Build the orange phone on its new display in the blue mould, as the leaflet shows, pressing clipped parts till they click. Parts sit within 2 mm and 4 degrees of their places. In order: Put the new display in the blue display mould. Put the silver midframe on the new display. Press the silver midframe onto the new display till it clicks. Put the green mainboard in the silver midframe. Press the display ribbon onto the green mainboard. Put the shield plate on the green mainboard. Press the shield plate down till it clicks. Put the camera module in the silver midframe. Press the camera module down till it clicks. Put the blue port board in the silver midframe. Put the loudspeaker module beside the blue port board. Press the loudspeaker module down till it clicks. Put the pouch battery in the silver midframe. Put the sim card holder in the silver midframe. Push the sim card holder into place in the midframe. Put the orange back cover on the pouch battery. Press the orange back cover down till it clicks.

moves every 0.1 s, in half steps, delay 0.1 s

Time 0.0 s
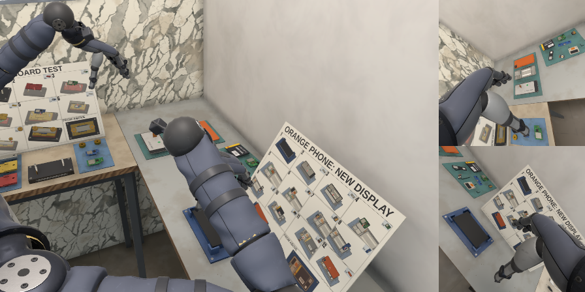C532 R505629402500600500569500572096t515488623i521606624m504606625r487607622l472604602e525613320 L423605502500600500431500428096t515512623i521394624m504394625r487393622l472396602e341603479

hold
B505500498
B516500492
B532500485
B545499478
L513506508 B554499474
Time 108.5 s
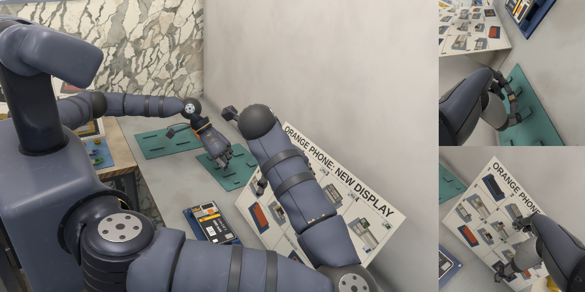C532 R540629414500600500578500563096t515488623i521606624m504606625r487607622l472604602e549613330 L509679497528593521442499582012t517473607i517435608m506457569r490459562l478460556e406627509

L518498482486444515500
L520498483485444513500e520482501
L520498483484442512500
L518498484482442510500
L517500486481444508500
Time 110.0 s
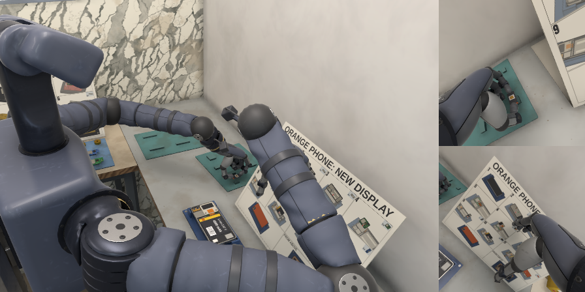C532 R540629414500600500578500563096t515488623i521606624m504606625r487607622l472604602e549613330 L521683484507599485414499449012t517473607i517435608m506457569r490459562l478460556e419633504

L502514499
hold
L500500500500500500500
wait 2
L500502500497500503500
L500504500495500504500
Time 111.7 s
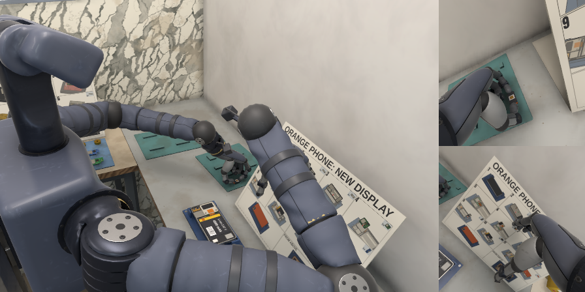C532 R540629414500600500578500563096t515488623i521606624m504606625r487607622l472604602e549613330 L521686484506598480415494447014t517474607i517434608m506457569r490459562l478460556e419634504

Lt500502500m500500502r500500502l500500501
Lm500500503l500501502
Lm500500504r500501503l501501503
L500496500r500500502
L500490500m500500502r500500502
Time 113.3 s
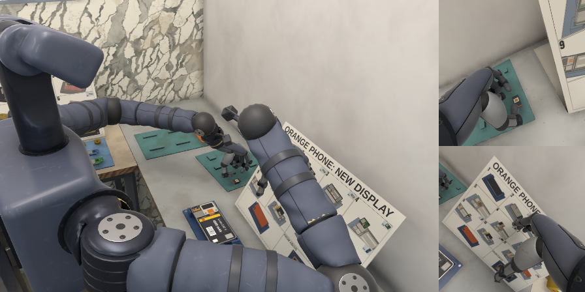C532 R540629414500600500578500563096t515488623i521606624m504606625r487607622l472604602e549613330 L520677483505598480414495449015t518475606i517432607m506457573r490460565l479461559e419630505

L500506500503556500500t500499500i500501500m500500499r500500499l500500499e494488505
L501506502502558499500m500500501r499500500l500500501
L500506500503558497500i500502500m500501499r500500499l500500499
L499506498503560497500t500498500m500500501r500500501l500500501
L499506498502560499500r501500500l500500499
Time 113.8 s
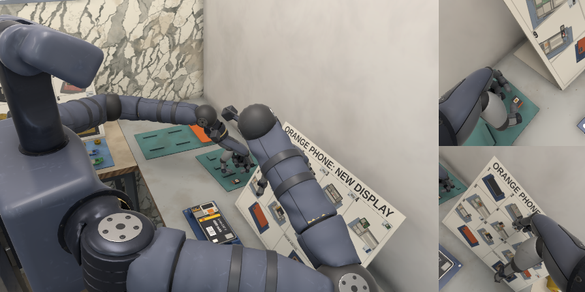C532 R540629414500600500578500563096t515488623i521606624m504606625r487607622l472604602e549613330 L520678483496598483400496498013t518473606i517434607m506457573r490460565l479461559e419629505

L500506500500558497500t500498500i500501501m500500501r500500501l500500501
L500506497502558496500t500499499i500501500m500500499r500500499l500500499
L500506497502558496500t500499500i500501500m500500501r500500501l500500501
L500504497500560497500i500502499m500500499r500500499l501500499
L499506498500560497500i500500501m500500501r500500501l501500501
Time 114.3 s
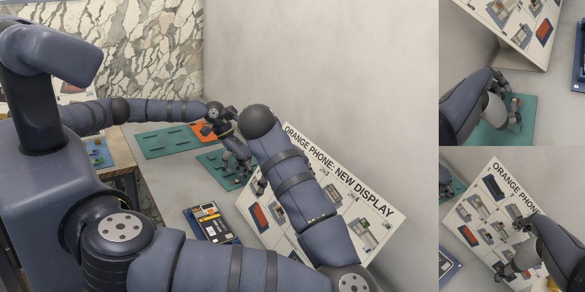C532 R540628414500600500578500563096t515488623i521606624m504606625r487607622l472604602e549613330 L520680483491599487413498550010t518471606i518435607m506457574r490460566l478461559e427632502

L500506500502558496500
L500506500502556496500i500499500
L500508497502544499500e546490479
L500512497500530500500
L500508500500516500500
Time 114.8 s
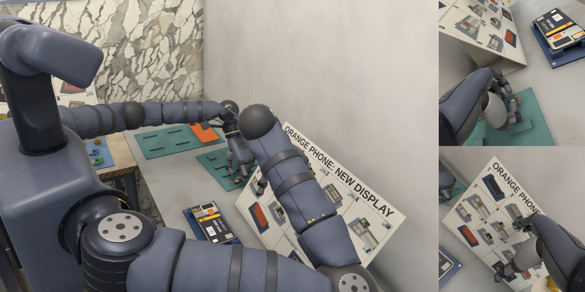C532 R540629414500600500578500563096t515488623i521606624m504606625r487607622l472604602e549613330 L520682483488599493446500584010t518470606i518435607m506457574r490460566l479461560e439631496

hold
hold
hold
L498510501
L498520501
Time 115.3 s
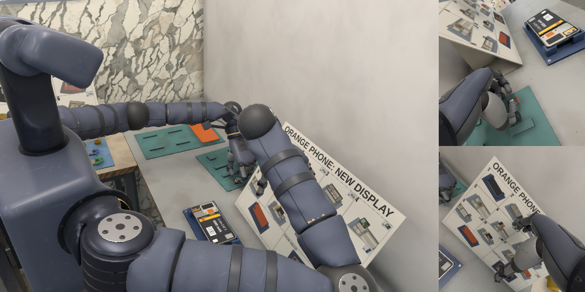C532 R540628414500600500578500563096t515488623i521606624m504606625r487607622l472604602e549613330 L520683483488599493450500586010t518470606i518435607m506457574r490460566l479461560e440631495

L500522500500498500500
L500516500
hold
hold
L500500500
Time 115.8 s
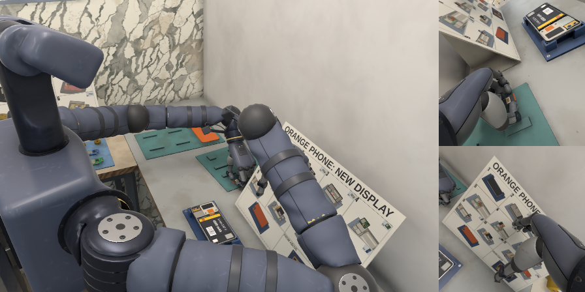C532 R540629414500600500578500563096t515488623i521606624m504606625r487607622l472604602e549613330 L520687483488599493449500586010t518470606i518435607m506457574r490460566l479461560e440633495

hold
Lt500496500i500504500
Lt500495500
Li500505500
Li501505500
Lt500503500i500501500
Lt500501499i500501499m500500498r500500498l500500498
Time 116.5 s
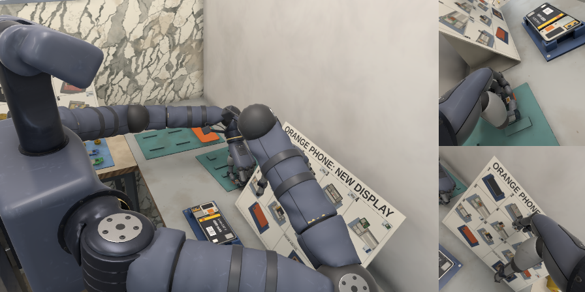C532 R540629414500600500578500563096t515488623i521606624m504606625r487607622l472604602e549613330 L520686483488599493449500586004t517467607i518439608m506457574r490460566l479461560e440633495

Lt500499499i500502499m500500497r500500497
L500496500m500500497l500500497
L500490500m500500497r500500497
L500482500i500502499r500499498l500499498
L497472497t500498499
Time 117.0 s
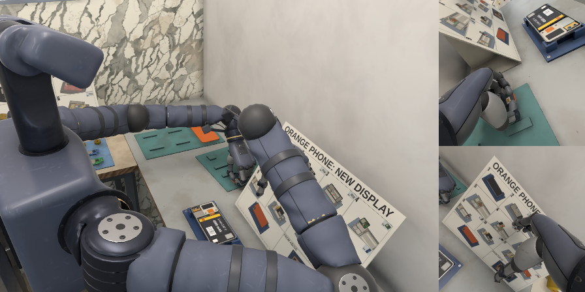C532 R540629414500600500578500563096t515488623i521606624m504606625r487607622l472604602e549613330 L520685483488599493449500586005t517468606i518440608m507456570r490460562l479461557e439632495

L490452488500502500500
L479436473500504500500
L460442447500504500500e457482529
L445460426500504500500
L434482414498504501500
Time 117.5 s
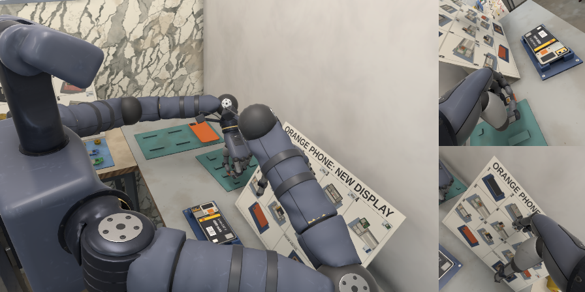C532 R540628414500600500578500563096t515488623i521606624m504606625r487607622l472604602e549613330 L512672473488599494451500587005t517468606i518440608m507457570r490459562l479460556e431628501

L433496410498504501500
L433500410498504501500e456510514
L433502410498506501500e462506511
L432504408
L433510410497504500500
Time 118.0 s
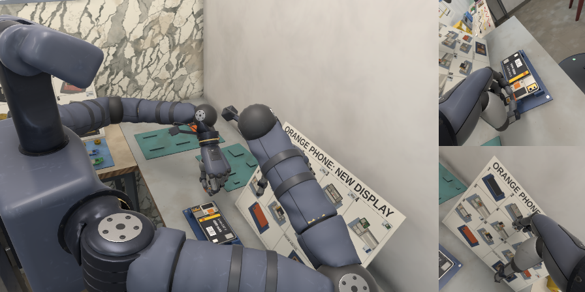C532 R540629414500600500578500563096t515488623i521606624m504606625r487607622l472604602e549613330 L494671449488599494455499589005t517467606i518440608m507457570r490459562l479460556e420631505

L439530420497506500500
L451548437
L473550463
L490540485500502500500
L499524498
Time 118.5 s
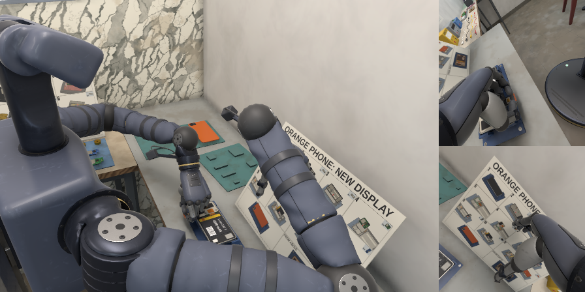C532 R540628414500600500578500563096t515488623i521606624m504606625r487607622l472604602e549613330 L483681435488599494458500591005t517467606i518440608m507457570r490459562l479460556e416638503

hold
L500500500
hold
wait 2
L501500502498498504500
L503498503495498507500
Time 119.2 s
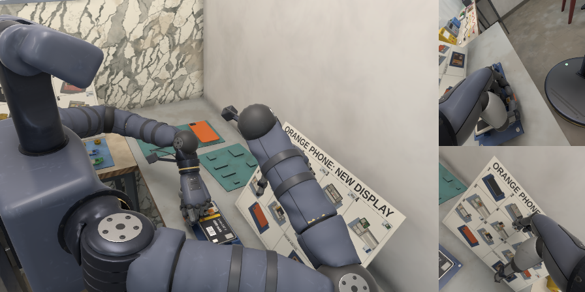C532 R540629414500600500578500563096t515488623i521606624m504606625r487607622l472604602e549613330 L483682435487599494458500591005t517467606i518440608m507457570r490459562l479460556e416638503

L503498503
hold
L503500500
hold
L503500500
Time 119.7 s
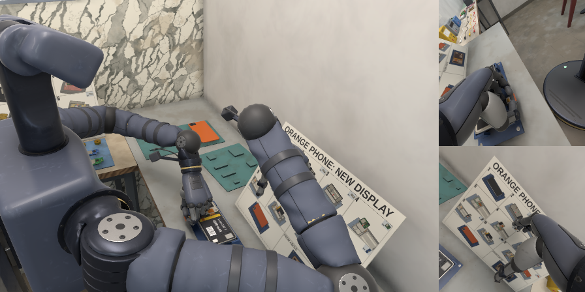C532 R540628414500600500578500563096t515488623i521606624m504606625r487607622l472604602e549613330 L484682435485599492457501590005t517467606i518440608m507457570r490459562l479460556e416638503

hold
L501500502
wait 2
L501500502
hold
L502500499
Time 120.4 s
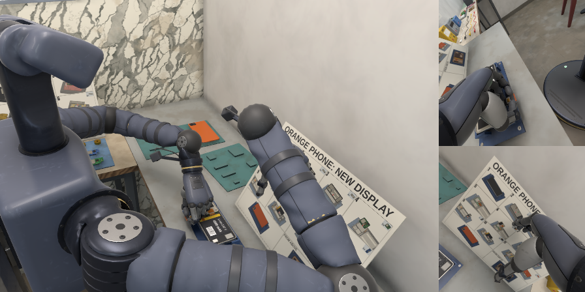C532 R540629414500600500578500563096t515488623i521606624m504606625r487607622l472604602e549613330 L485682436485599492457501590005t517467606i518440608m507457570r490459562l479460556e417638503

L502500499
L501500502
hold
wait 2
L504500502
L508500503
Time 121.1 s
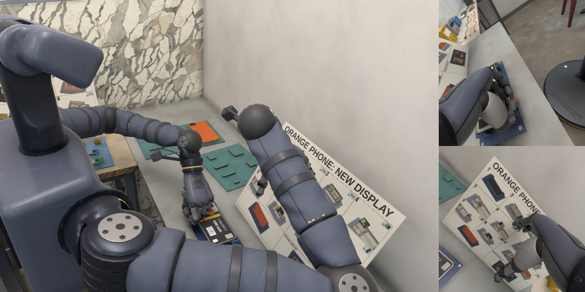C532 R540629414500600500578500563096t515488623i521606624m504606625r487607622l472604602e549613330 L485682436485599492457501590005t517467606i518440608m507457570r490459562l479460556e417638503

hold
hold
hold
Lt500499500i500501500
Lt500501500i500501500
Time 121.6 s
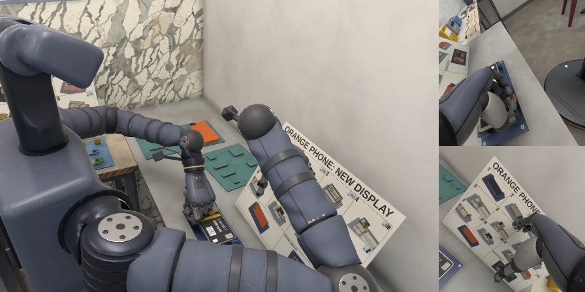C532 R540629414500600500578500563096t515488623i521606624m504606625r487607622l472604602e549613330 L486682436485599492457501590005t517467606i518440608m507457570r490459562l479460556e417639503

Lt500502500i500498500
Lt500503501i500497500
Lt500501500m500500501r500500501l500500501
Lm500500503r500500502l500500502
L495498497m500500504e498492504
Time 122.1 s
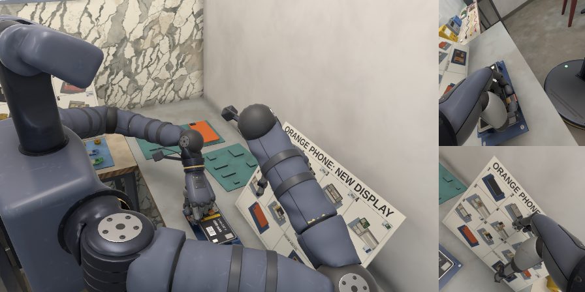C532 R540629414500600500578500563096t515488623i521606624m504606625r487607622l472604602e549613330 L486682436485599492457501590008t517470607i518437608m507457570r490459562l478460556e417638503

L484496493r500500502l500500502
L475490490r500500502
L474482488
L482482492m500500501r500501501
L492490497l501501501
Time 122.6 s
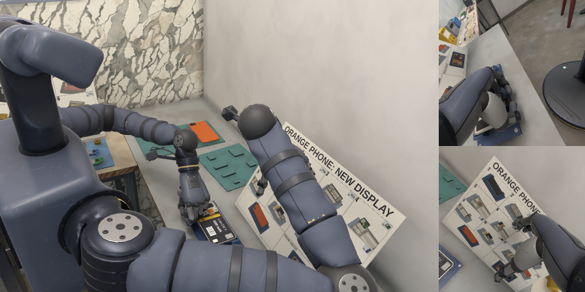C532 R540628414500600500578500563096t515488623i521606624m504606625r487607622l472604602e549613330 L481680434485599492457501590008t517469607i518437608m507457573r490459565l478460559e415636504

hold
hold
hold
L499500498t504499501i499496502m500500501
Lt524486502i498481509m499501515r500501504l500500501
Lt542469495i501447506m497471545r498491534l500500514
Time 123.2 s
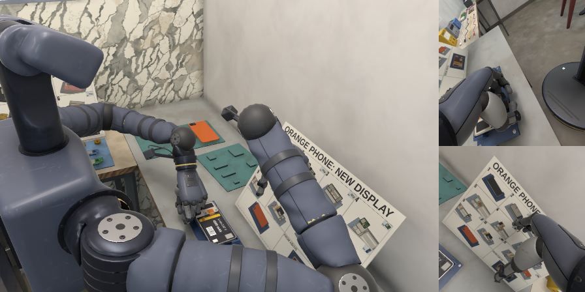C532 R540628414500600500578500563096t515488623i521606624m504606625r487607622l472604602e549613330 L481679434485599492457501590008t519469607i518435609m507457575r490460566l479461560e415636504

Lt544453482i508430491m497419545r494450554l493479540
Lt524445470i507446485m499397516r492405534l482438538
L500500500t500453470i508473485m501420488r494403499l481423515
Lt486469480i504491492l484438489
Lt488487492i502499500m500493494l494472485
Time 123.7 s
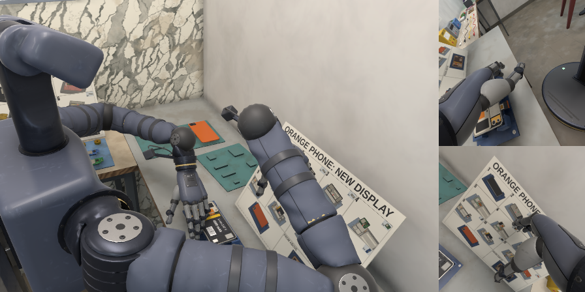C532 R540628414500600500578500563096t515488623i521606624m504606625r487607622l472604602e549613330 L480679434485599492458501591030t565404578i524362603m504356611r483366608l461397600e415636504

Lt495505505i495521517m499520512r500503502l497493495
Lt495522512i491555528m499568515r502549521l502516510
Lt486536512i492580522m501597482r506591502l512560510
Lt473545503i497568508m503580455r507592464l519577481
Lt471540495i499539498m502538453r504556448l516559461
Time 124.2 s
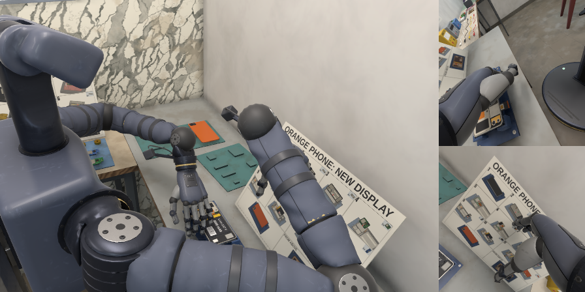C532 R540628414500600500578500563096t515488623i521606624m504606625r487607622l472604602e549613330 L481679434485599492458501591000t547421587i516423629m504437612r487426616l465420604e415636504

Lt479527494i500512498r502516462l510523461
Li500504499m500501492
Lr500500496l501500494
L500500500502500499500t498502499i501506498
L501500502505500493500r500500499
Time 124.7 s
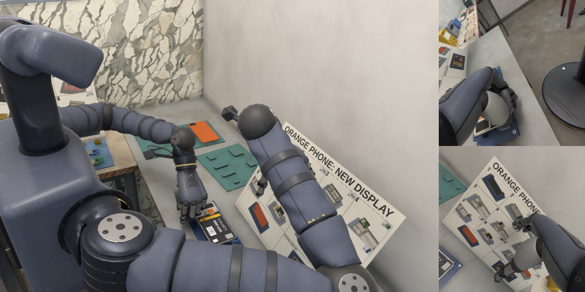C532 R540629414500600500578500563096t515488623i521606624m504606625r487607622l472604602e549613330 L481679434485599492457501590000t522455581i517448626m506457574r490460567l477461560e415636504

L504500502507500486500i500503499
L504500502508500482500i500501500
L503500503508502482500i500501500
L503502503507502486500i500501500
L505502503503500492500i500499500
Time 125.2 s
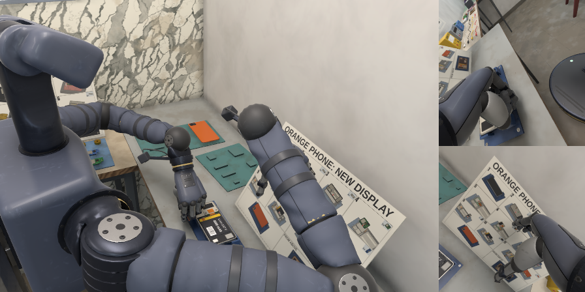C532 R540628414500600500578500563096t515488623i521606624m504606625r487607622l472604602e549613330 L482679435498600499458500591000t521456580i517453624m506457574r490460566l478461560e412636505

L508500503i500499500
L512500505
L514500507i500498501
L515500508i499498501
L519500510i499498501
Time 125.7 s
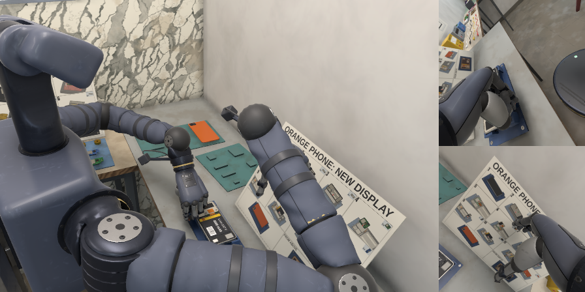C532 R539628413500600500578500563096t515488623i521606624m504606625r487607622l472604602e549613330 L484679436500600499458500591000t521456580i518455624m506457574r490460566l478461560e413636505

L523500512i499496501
L515500505i500499500
L507498502
hold
L496498498
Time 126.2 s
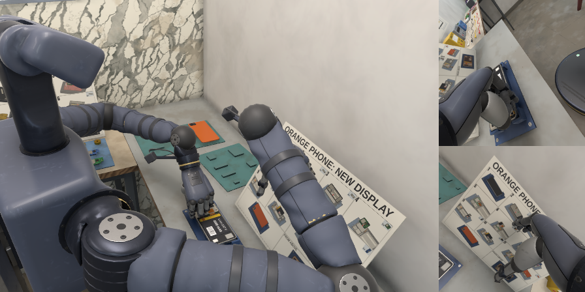C532 R540629414500600500578500563096t515488623i521606624m504606625r487607622l472604602e549613330 L488679437500600500458500591000t521456580i518455624m506457574r490460566l478461560e415636504

L488498495i500498501
L484496493
L488490495
L493488498
Li499499500
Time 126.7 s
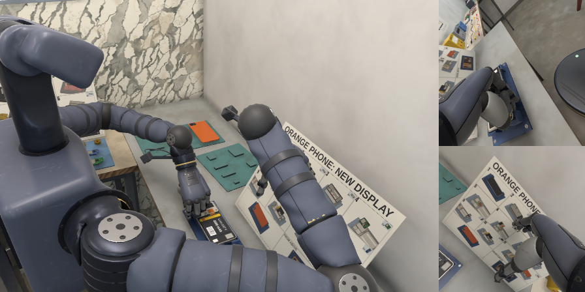C532 R540628414500600500578500563096t515488623i521606624m504606625r487607622l472604602e549613330 L485678436500600500458500591000t521456580i518453624m506457574r490460566l478461560e413635505

hold
hold
hold
L500486500i500498501
L500474500
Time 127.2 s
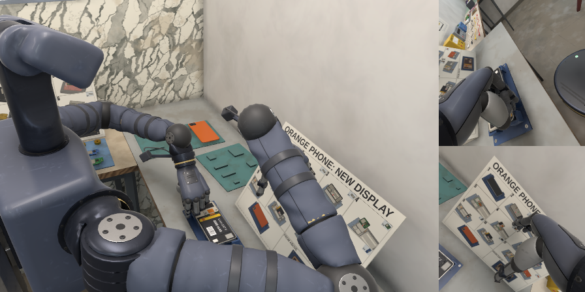C532 R540629414500600500578500563096t515488623i521606624m504606625r487607622l472604602e549613330 L485677436500600500458500591000t521456580i518454624m506457574r490460566l478461560e413635505

L500478500
L499492498
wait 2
Li500499500
Lt500499508i499491503m500500504
Lt498508529i499472505m499495522
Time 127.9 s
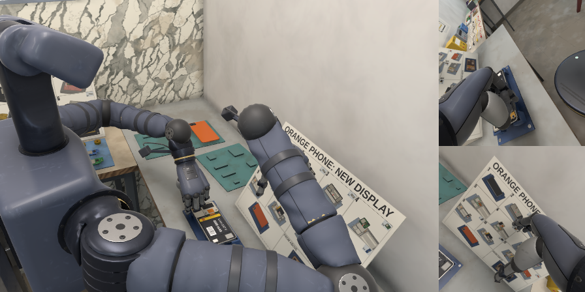C532 R540629414500600500578500563096t515488623i521606624m504606625r487607622l472604602e549613330 L485674436500600500458500591000t521456580i518453624m506457574r490460566l478461560e414634505

Lt496532543i501454503m499472544
Lt495551535i503454499m500448545l501500500
Lt497546517i506467496m501447529
Lt498530501i505481496m501466510
Lt499512497i504490497m501481500
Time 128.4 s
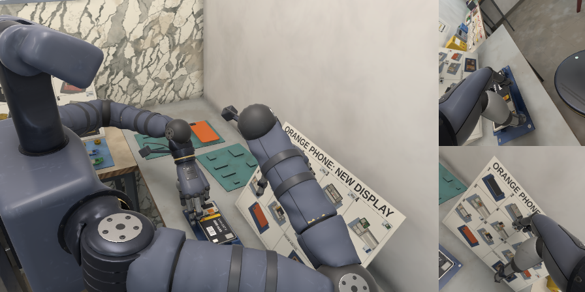C532 R540629414500600500578500563096t515488623i521606624m504606625r487607622l472604602e549613330 L485674436500600500458500591086t516504625i521401626m506406626r490460566l478461560e414634505

hold
hold
Lt500501500
hold
hold
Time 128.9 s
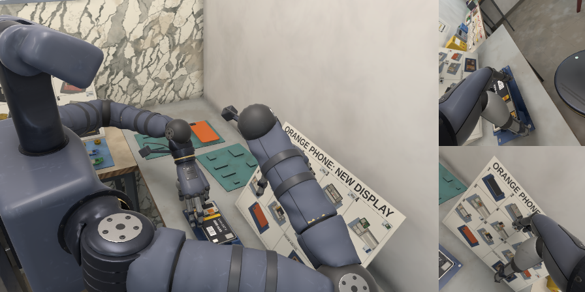C532 R540629414500600500578500563096t515488623i521606624m504606625r487607622l472604602e549613330 L485674436500600500458500591096t515512623i523398625m506394625r490460566l479461560e414634505

hold
L501488520500496500500t500496501i500502500m500504500
L502476543500490500500t500495501i500503500m500505500
L504480575500478500500t500496501i500502500m500505500
L504490600500466500500t500495501m500505500e435474516
